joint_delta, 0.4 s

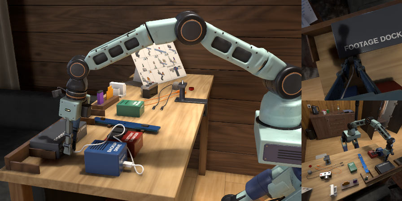R joints -21 57 -6 58 2 54 -163, 705 201 35, 20 0 -98, -1 -100 0, 17. Torso joints 240. Base. Camera 201 1081 506, 24 -92 -30, -97 -25 -1

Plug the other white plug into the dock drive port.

R498496498512497487503492 B500500500
